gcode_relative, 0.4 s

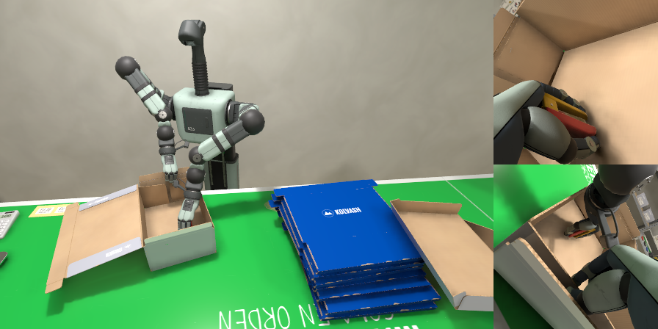R 418 2 96, 7 -10 -99, 82 57 0, 0, tips 14 35 104, 14 43 105, 5 38 53, -9 36 47. L 566 122 16, 1 -1 -100, -100 -2 -1, 28, tips 13 -18 104, 18 -59 105, 3 -59 105, -10 -55 102. Base. Camera 1251 545 766, -82 -23 -53, -26 96 -1

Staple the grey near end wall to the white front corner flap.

T1 G91 G1 X1.1 Y-0.5 Z-0.3
T2 G91 G1 X0.5 Y-0.7 Z61.1 A0.0 B0.0 C0.0 S13.5
